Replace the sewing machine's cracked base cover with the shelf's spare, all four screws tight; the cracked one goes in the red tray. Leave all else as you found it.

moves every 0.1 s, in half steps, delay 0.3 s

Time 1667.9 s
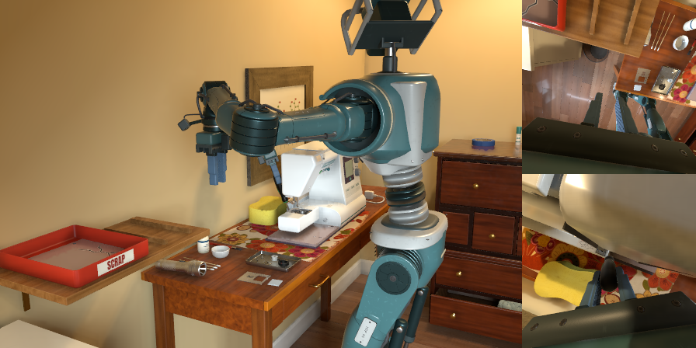C512 R512609731532595499528490405025e568543726 L470573573500600501547500588024e494531503

R498500500464396499500
R498500500464396499500
R498500500464396501500
R500500500464396501500
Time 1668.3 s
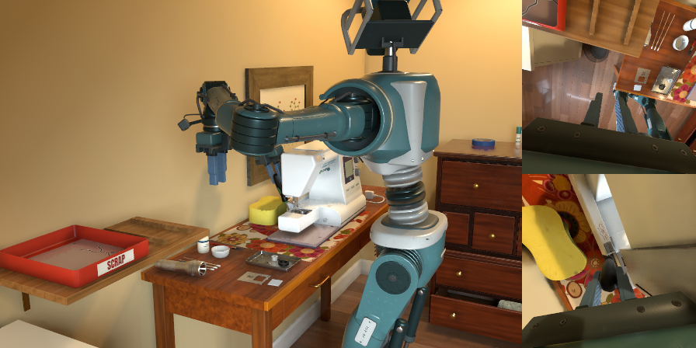C512 R511609731532595499586471457025e567543725 L470573573500600501547500588024e494531503

R500500500464396501500
R498500498464396501500
R498500498464396499500
R500500498464396499500
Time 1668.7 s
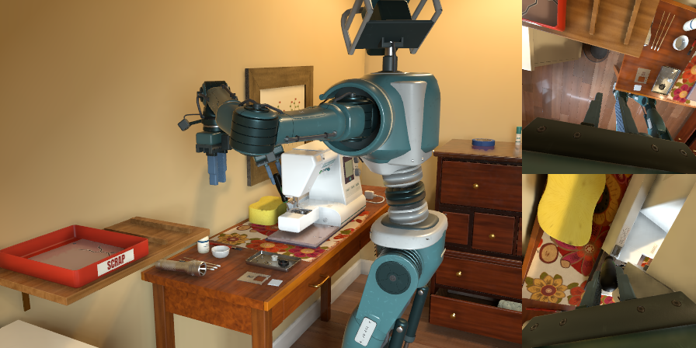C512 R511609731532595499588471538025e567543725 L470573573500600501547500588024e494531503

R500500498468404501500
R502504500480440502500
R502506500492478501500
R502506500
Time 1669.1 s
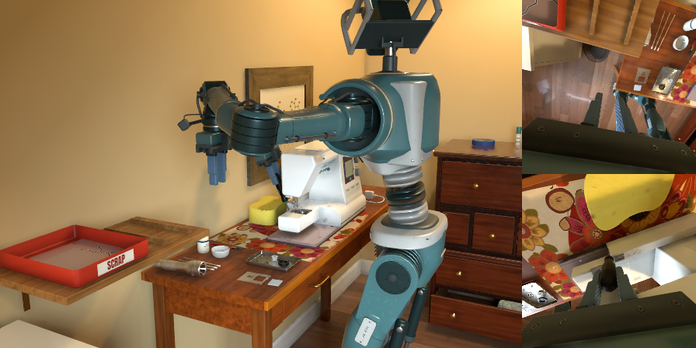C512 R511609730532595499535489593025e567543725 L470573573500600501547500588024e494531503

hold
hold
R500504502516544499500
R500506502530588499500
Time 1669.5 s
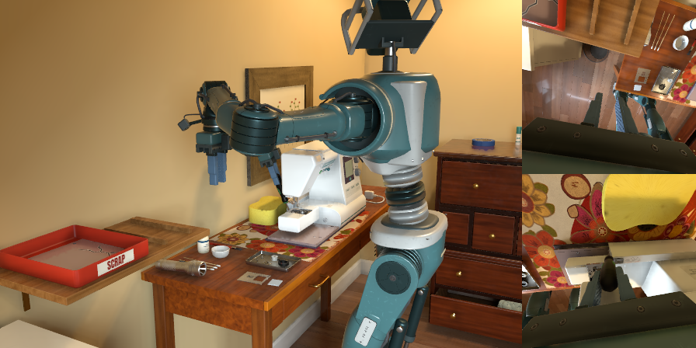C512 R511609730532595500526492596025e567543725 L470573573500600501547500588024e494531503

R502506502536604501500
R502504502536606501500
R502504504536606501500
R502504502536606501500
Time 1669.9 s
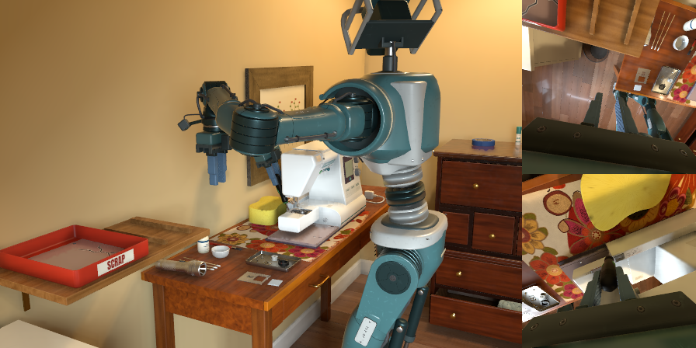C512 R511609731532595500569477569025e567543725 L470573573500600501547500588024e494531503

R502504502536606501500e504496504
R502504502538606499500
R502506500538606499500
R504504500538606501500
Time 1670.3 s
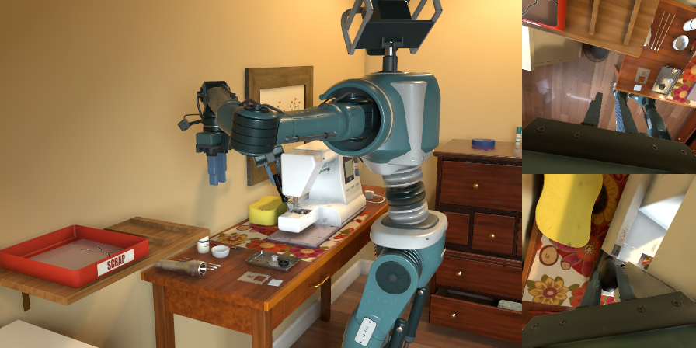C512 R511609731532595499595468493025e567543725 L470573573500600501547500588024e494531503

R504504500536606501500
R502504502536606501500
R502506500536604499500
R502506498536604499500
